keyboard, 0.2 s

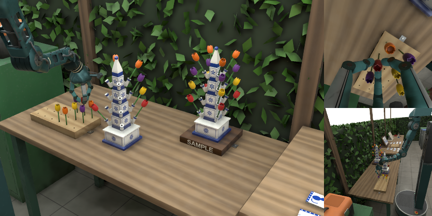R -373 718 1522, 0 100 0, -59 1 -81, 19, tips 0 -19 152, 15 9 152, -15 9 152. Base. Camera 836, -1 45 89, 100 1 0

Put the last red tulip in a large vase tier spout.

> r21 s1 x15
